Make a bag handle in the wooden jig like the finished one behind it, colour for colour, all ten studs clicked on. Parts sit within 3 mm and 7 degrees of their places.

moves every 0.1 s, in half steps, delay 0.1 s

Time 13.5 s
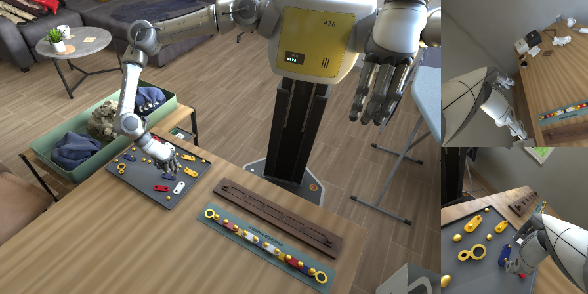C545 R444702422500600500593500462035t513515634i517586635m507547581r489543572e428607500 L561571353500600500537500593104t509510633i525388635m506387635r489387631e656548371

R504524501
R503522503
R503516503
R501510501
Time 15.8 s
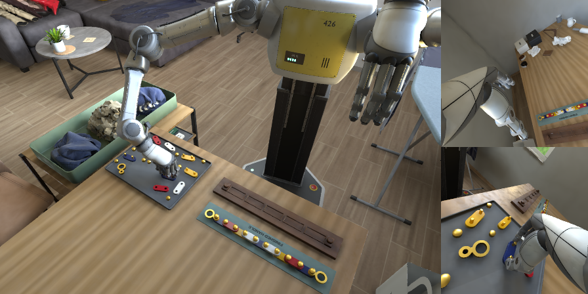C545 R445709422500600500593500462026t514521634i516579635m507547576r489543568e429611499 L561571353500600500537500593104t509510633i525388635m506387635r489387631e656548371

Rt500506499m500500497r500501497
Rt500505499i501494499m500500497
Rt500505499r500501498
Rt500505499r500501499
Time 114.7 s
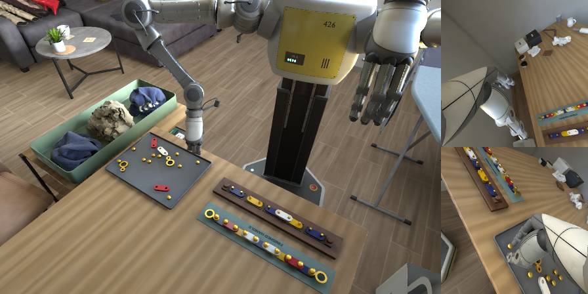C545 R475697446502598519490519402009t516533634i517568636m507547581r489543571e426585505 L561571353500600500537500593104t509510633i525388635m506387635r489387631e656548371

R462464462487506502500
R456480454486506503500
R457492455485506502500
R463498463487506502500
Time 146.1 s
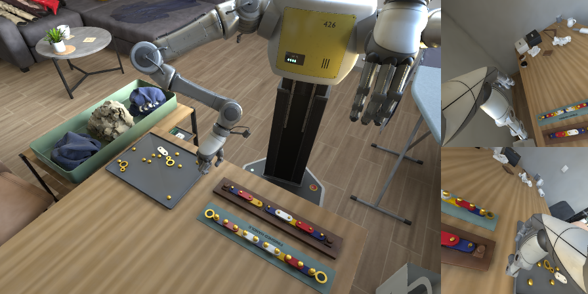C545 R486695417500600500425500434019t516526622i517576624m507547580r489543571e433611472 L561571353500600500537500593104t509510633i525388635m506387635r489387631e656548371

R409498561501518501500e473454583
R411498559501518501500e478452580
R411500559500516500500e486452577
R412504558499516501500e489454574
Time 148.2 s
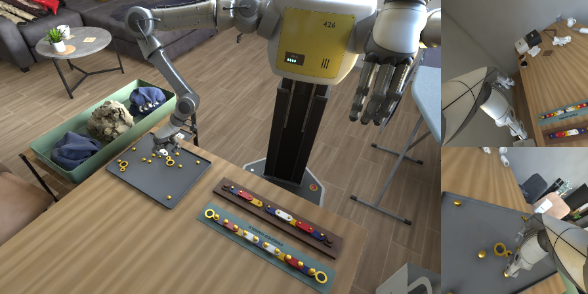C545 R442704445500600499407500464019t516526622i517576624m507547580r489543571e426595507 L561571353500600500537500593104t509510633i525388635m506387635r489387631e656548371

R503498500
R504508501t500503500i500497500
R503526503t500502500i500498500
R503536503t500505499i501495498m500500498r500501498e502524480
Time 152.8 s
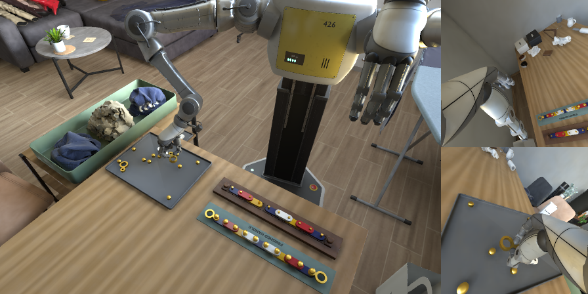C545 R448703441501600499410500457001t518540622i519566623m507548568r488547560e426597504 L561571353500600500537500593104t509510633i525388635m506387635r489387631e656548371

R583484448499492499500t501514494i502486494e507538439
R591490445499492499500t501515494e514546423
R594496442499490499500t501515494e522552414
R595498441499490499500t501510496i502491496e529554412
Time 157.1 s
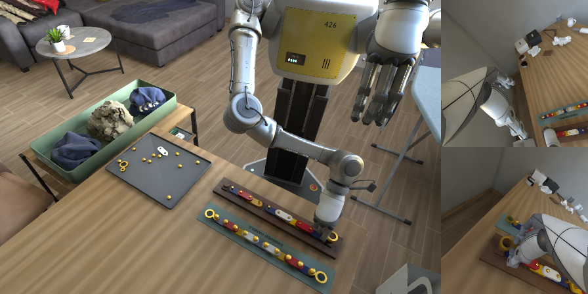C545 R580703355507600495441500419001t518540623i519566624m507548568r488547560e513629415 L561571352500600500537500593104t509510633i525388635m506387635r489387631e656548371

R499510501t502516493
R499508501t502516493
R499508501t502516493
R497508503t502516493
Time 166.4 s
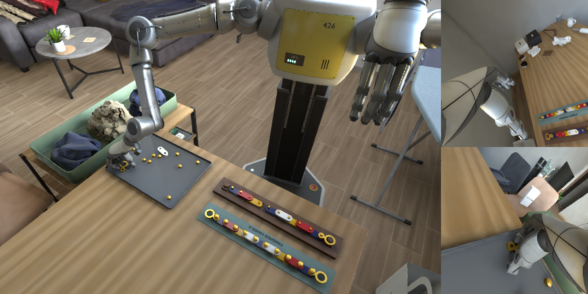C545 R396714433500600500400500493014t516529622i518572623m507547580r489544571e427603500 L561571353500600500537500593104t509510633i525388635m506387635r489387631e656548371

Ri500496500
Rt501504500i500496500
Rt501505500i501495500
Rt501505500
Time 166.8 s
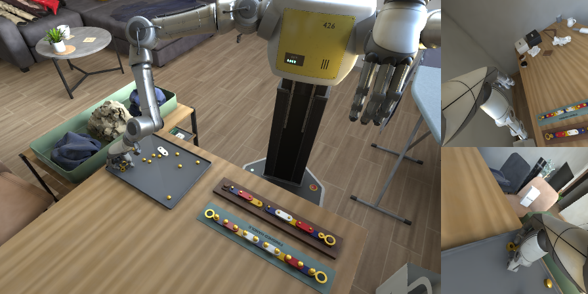C545 R396714433499600500400499493008t517534622i518569624m507547580r489544571e427603500 L561571353500600500537500593104t509510633i525388635m506387635r489387631e656548371

Rt501505500i501495500
Rt501505500i500495500
Rt500502499i500497499
Rt500508497i501491496m500500498r500500498
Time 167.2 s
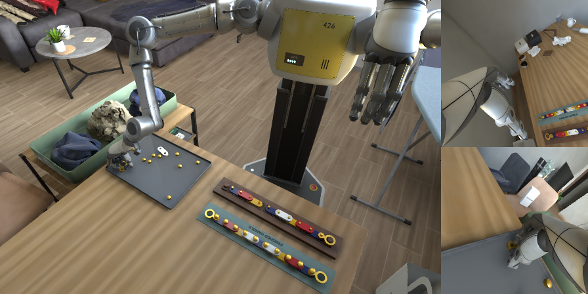C545 R396714433499600500400499493002t518539623i518567624m507547580r489544571e427603500 L561571353500600500537500593104t509510633i525388635m506387635r489387631e656548371

Rt501513494i503486493m500500496r500500497
Rt501515494i503485493r500500497
Rt501514494m500500497r500500497
Rt501514495m500500497r500500497
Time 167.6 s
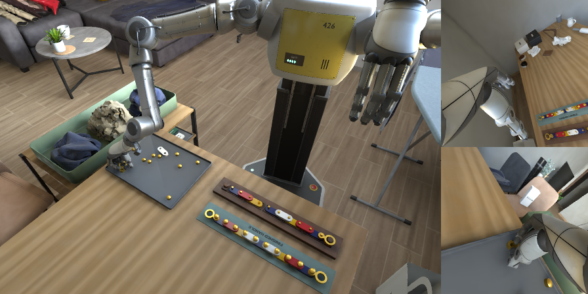C545 R396714433500600500400499493000t518540622i519566623m507547576r489544568e427603500 L561571353500600500537500593104t509510633i525388635m506387635r489387631e656548371

Rt501514495m500500497r500500497
Rt501514495m500500497r500501497
Rt501514495m500500497r500501497
Rt501514495m500500497r500501497
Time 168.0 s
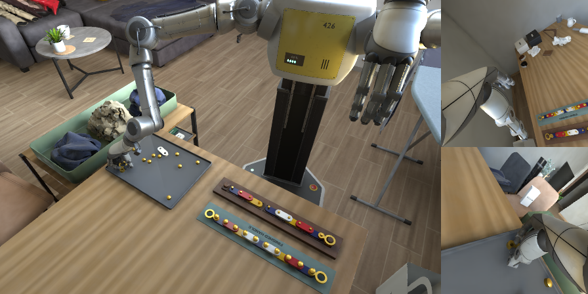C545 R396714433500600500400500493000t518541622i519566623m507547572r489544564e427603500 L561571353500600500537500593104t509510633i525388635m506387635r489387631e656548371

Rt501514494m500500497r500501497
Rt501514494m500501497
Rt501514494r500501498
Rt501514495r500501499
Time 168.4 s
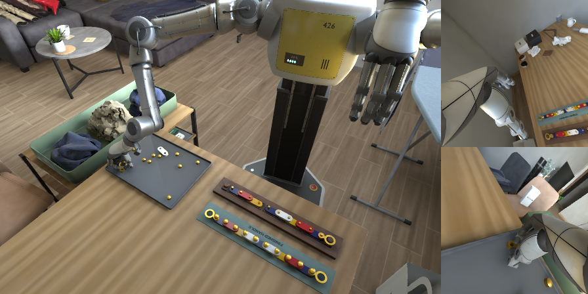C545 R396714433500600500400500493000t518541622i519566623m507548568r489546561e427603500 L561571353500600500537500593104t509510633i525388635m506387635r489387631e656548371

Rt501514495
Rt501514495
R504496501t501514494
R504488501t501514494
R504478501500496500500t501514494
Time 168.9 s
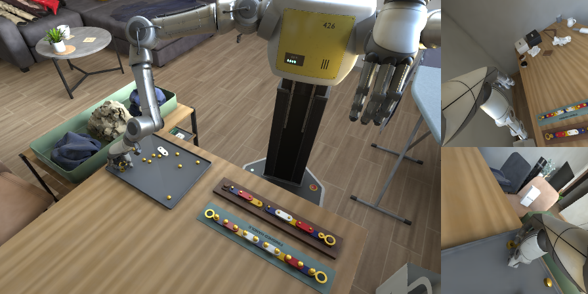C545 R396714433500600500400500493000t518541622i519566623m507548568r489546560e427602500 L561571353500600500537500593104t509510633i525388635m506387635r489387631e656548371

R504470501500492500500t501514494
R511464500500486500500t501514494e498474509
R522458496500482500500t501514494e498468511
R538458491500480500500t501514494e498470509
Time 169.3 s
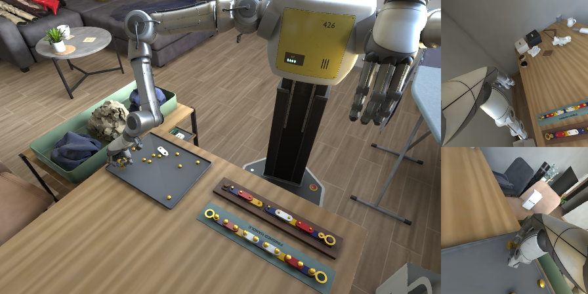C545 R398708433500600500401500486000t518541622i519566623m507548568r489546560e426598502 L561571353500600500537500593104t509510633i525388635m506387635r489387631e656548371

R556464486500480500500t501514494
R574468481500480500500t501514494
R591476478500480500500t501514494
R602486477500482500500t501514494e501510482
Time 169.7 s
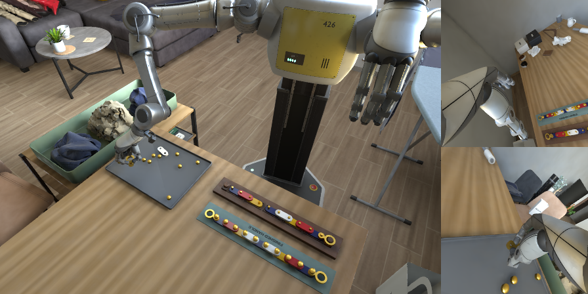C545 R411701430499600500404500471000t518541622i519566623m507548568r489546560e426593505 L561571353500600500537500593104t509510633i525388635m506387635r489387631e656548371

R611494474500482500500t501514494e500516473
R613496471500480500500t501514494e503528464
R613498471501480499500t501514494e504532463
R614498474500480497500t501514494e507536460
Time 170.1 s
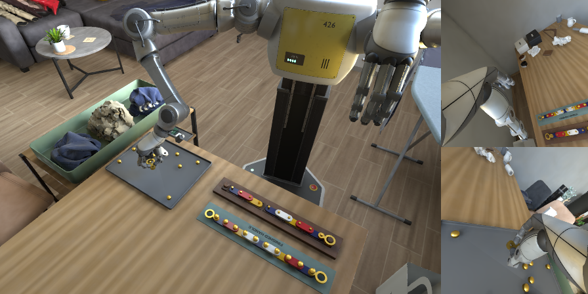C545 R433700424499600500409499458000t518541622i519566623m507548568r489546560e426596500 L561571353500600500537500593104t509510633i525388635m506387635r489387631e656548371

R614500474499480499500t501514494e508536453
R614500474500480500500t501514494e512542446
R613498471501480499500t501514494e516544441
R613498471501480499500t501514494e520546437
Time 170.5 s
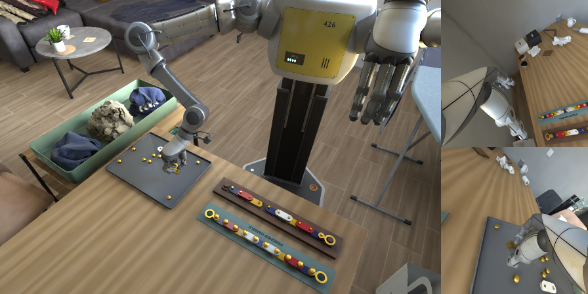C545 R457700418499600500416499445000t518541622i519566623m507548568r489546560e428604491 L561571353500600500537500593104t509510633i525388635m506387635r489387631e656548371

R612498472500480500500t501514494e524546432
R614498474500482500500t501514494e529548429
R611498474500482500500t501514494e535548429
R605500474499480499500t501514494e538542432
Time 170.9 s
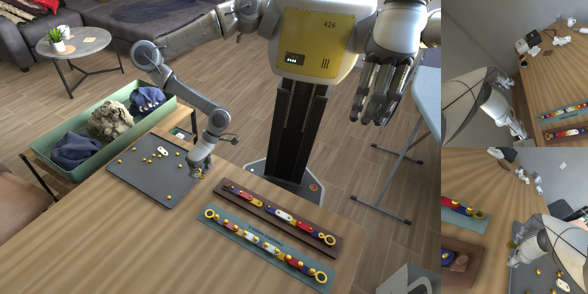C545 R481700412499600500425500434000t518541622i519566623m507548568r489546560e433614478 L561571353500600500537500593104t509510633i525388635m506387635r489387631e656548371

R597502477499480499500t501514494e538538437
R583504481501480499500t501514494e534530448
R566504484501480499500t501514494e529522459
R548506489500484500500t501514494e521516471
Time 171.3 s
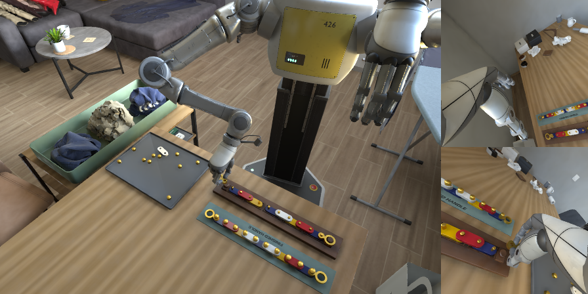C545 R500701407500600500435500424000t518541622i519566623m507548568r489546560e441623464 L561571353500600500537500593104t509510633i525388635m506387635r489387631e656548371

R532510494499488499500t501514494e516510479
R518506498t501514494i502486494
Rt501514494
R501498501500500500500t501514494
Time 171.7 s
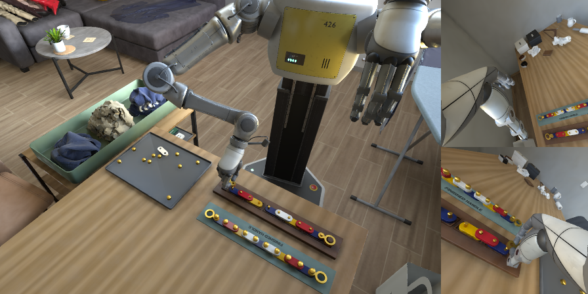C545 R506702405500600500441500419000t518541622i519566623m507548568r489546560e444625460 L561571353500600500537500593104t509510633i525388635m506387635r489387631e656548371

Rt501514494
R499500501t501514494
R497504503t501514494
R497508503t501514494
R497512503t501514494
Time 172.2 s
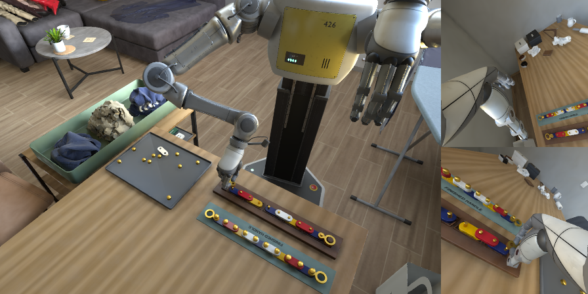C545 R506703405500600500441500419000t518541622i518565623m507548568r489546560e444625460 L561571353500600500537500593104t509510633i525388635m506387635r489387631e656548371

R499512501t501514494
R501510501t501514494
R501508501t501514494
R501508501t501514494
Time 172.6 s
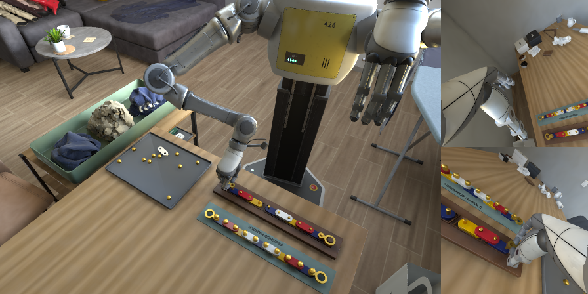C545 R506706405500600500441500419000t518541622i518565623m507548568r489546560e444627461 L561571353500600500537500593104t509510633i525388635m506387635r489387631e656548371

R500510503t501514494
R500512503t501514494
R499514501t501514494
Rt501514493
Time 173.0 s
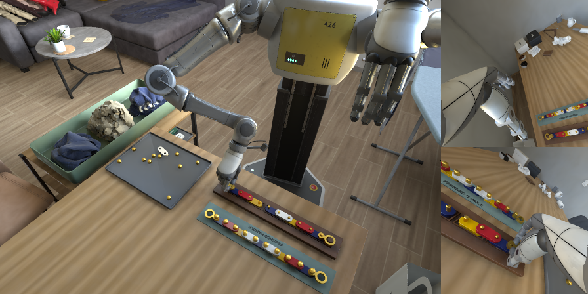C545 R506708405500600500441500419000t518541622i518565623m507548568r489546560e445628461 L561571353500600500537500593104t509510633i525388635m506387635r489387631e656548371

Rt501514493
Rt501514493
Rt500514494
Rt500511496i502490496
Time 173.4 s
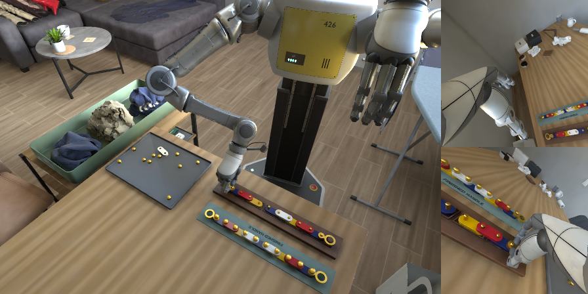C545 R505709405500600500441500419000t518540622i519565623m507548568r489546560e445629461 L561571353500600500537500593104t509510633i525388635m506387635r489387631e656548371

Rt500504499i501496499
Rt500499500i500501500
R501498501
Ri500501499
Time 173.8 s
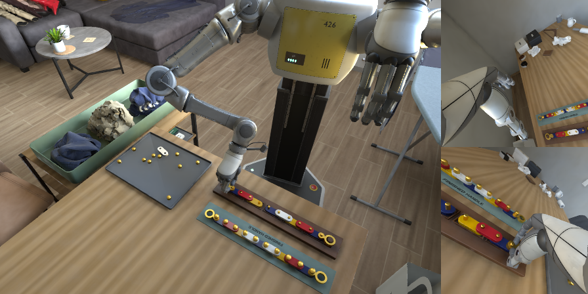C545 R505709405500600500441500419002t518539622i519567624m507548568r489546560e445629461 L561571353500600500537500593104t509510633i525388635m506387635r489387631e656548371

Rt500499500
Rt500497500i500503500
Rt499490500i499507500m500499504r500499503
Rm500499506r500499506
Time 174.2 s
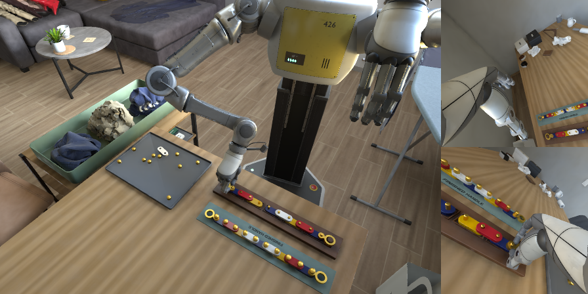C545 R505709405500600500441500419006t517537622i519569623m507548568r489546560e445629461 L561571353500600500537500593104t509510633i525388635m506387635r489387631e656548371

Rt499494500i499503500m500500506
Ri500499500m499500507r500499506
Rm499500506r500499505
R500494503m500499505r500498505
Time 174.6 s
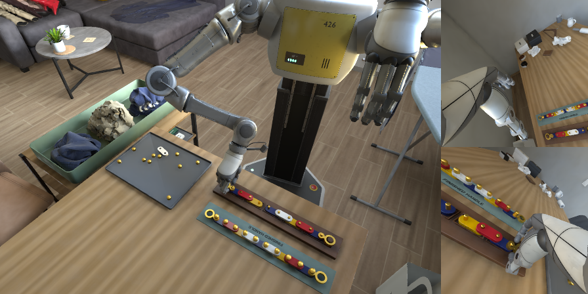C545 R506709405500600500441500419015t516529622i518573623m507548576r489545567e445629461 L561571353500600500537500593104t509510633i525388635m506387635r489387631e656548371

R500486503m500500502
R501476501m500500501e495484493
R499464501500494500500m500500501e490472493
R493454505500488500500e479460502
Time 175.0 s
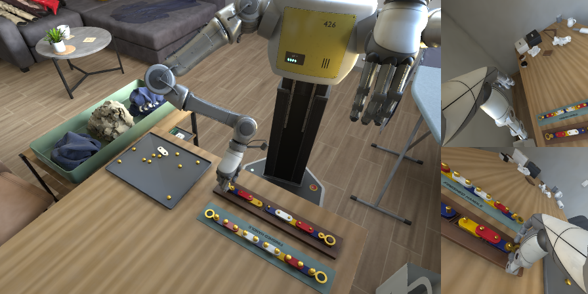C545 R506706405500600500441500419014t516529622i518573623m507547579r489543571e445627461 L561571353500600500537500593104t509510633i525388635m506387635r489387631e656548371

R474454517500482500500e463446526
R449460532500478500500e450434555
R425470543500476500500e444426582
R414480549500476500500e445422599
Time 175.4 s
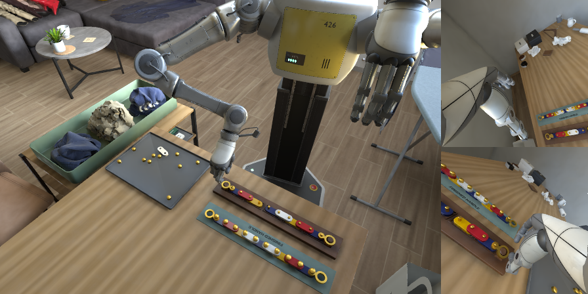C545 R498697409500600500453500412014t516529622i518572623m507547580r489543571e437617467 L561571352500600500537500593104t509510633i525388635m506387635r489387631e656548371

R409490555500476500500e454424610
R406496555500476500500e465424609
R403498555500476500500e476424606
R405498554500476500500e486430601
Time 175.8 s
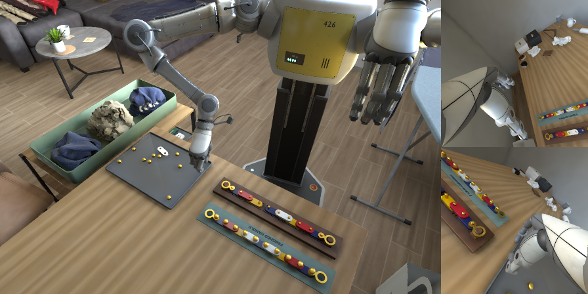C545 R478695421499600500470500405014t516529622i518572623m507547580r489543571e428600489 L561571353500600500537500593104t509510633i525388635m506387635r489387631e656548371

R405498554499476499500e496438594
R405498554499476499500e502444583
R403498555501476499500
R409500552501476499500
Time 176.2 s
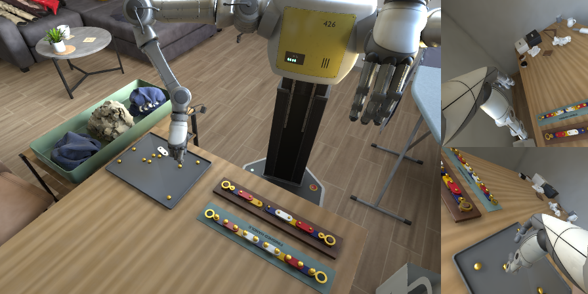C545 R457695432499600499488499401014t516529622i518572623m507547580r489543571e426586510 L561571353500600500537500593104t509510633i525388635m506387635r489387631e656548371

R430500541500482500500
R452500532500488500500
R463500523500490497500
R463502523501490499500
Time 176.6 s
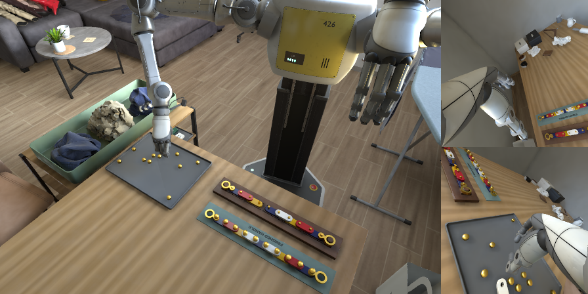C545 R443695440500600499501499400014t516529622i518572623m507547580r489543571e428582522 L561571353500600500537500593104t509510633i525388635m506387635r489387631e656548371

R460504526500488500500
R454504526500486500500
R446506532500486500500
R449512529499482501500
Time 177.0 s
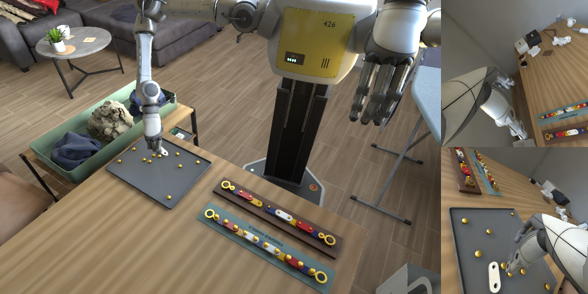C545 R434697445500600500510500401014t516529622i518572623m507547580r489543571e431589534 L561571353500600500537500593104t509510633i525388635m506387635r489387631e656548371

R453520528499478501500
R461526522499480501500
R477528514500484500500
R492522506500488500500
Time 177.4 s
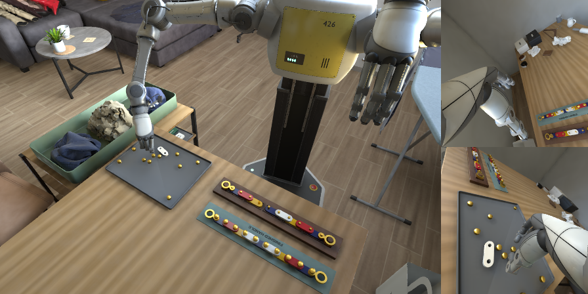C545 R424702451500600500524500403014t516529622i518572623m507547580r489543571e434600541 L561571353500600500537500593104t509510633i525388635m506387635r489387631e656548371

hold
hold
hold
hold
